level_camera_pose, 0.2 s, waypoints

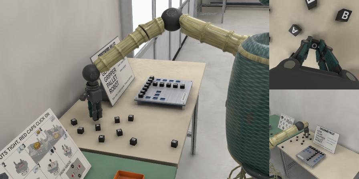R -235 785 1351, -1 100 -1, -55 0 83, 24. Base. Camera 833, -2 43 90, 100 4 0
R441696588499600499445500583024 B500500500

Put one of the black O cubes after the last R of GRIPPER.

R445685590499600499439500579000
